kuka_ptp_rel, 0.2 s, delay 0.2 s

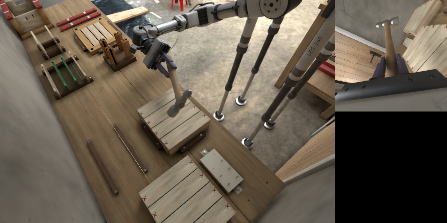R joints 87 60 -81 98 -36 83 -29, 659 -88 192, 5 99 -10, 66 -10 -74, 29. Torso joints 652. Base. Camera 932 329 686, -27 -47 -84, -81 59 -7

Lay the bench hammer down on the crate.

PTP_REL {A1 -0.76, A2 0.68, A3 1.36, A4 -0.07, A5 -2.43, A6 1.97, A7 -5.17}
GRIP(0.3)
